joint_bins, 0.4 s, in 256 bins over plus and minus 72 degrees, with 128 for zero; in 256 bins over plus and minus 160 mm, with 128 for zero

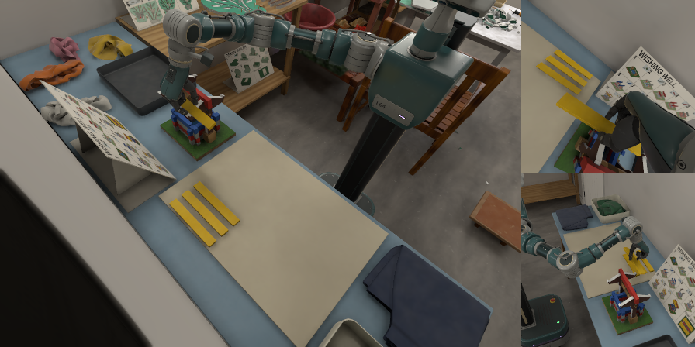R joints 92 62 -70 71 81 -94 8, 570 -425 262, -34 1 -94, 94 0 -34, 14, tips 15 27 125, 15 68 126, 6 44 72, -10 40 64, -21 40 58. Torso joints 637. Base. Camera 902 149 835, -44 -36 -82, -69 72 6

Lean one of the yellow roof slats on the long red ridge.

136 122 124 86 123 120 93 0 128 128 128 128 128 128 128 128 128 128 128 128 128 128 128 129 128 128 128
